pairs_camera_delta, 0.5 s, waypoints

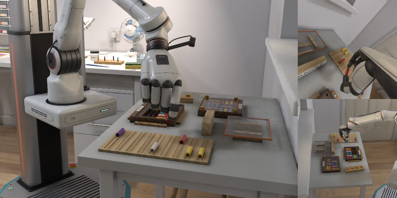R 54 54 1008, -1 96 27, 13 26 -96, 19, tips 24 38 155, 24 95 156, 9 61 93, -14 58 83, -31 58 75. Base. Camera 377, 1 -96 -27

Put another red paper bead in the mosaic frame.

position x=-11 y=-21 z=+66 rotation rx=+0.6 ry=-21.1 rz=-6.0 grip=-14 thumb thumb_x=+1 thumb_y=+6 thumb_z=-2 index index_x=+1 index_y=-6 index_z=-2 middle middle_x=+0 middle_y=+3 middle_z=-3 ring ring_x=+0 ring_y=+2 ring_z=-3 little little_x=+0 little_y=+1 little_z=-2
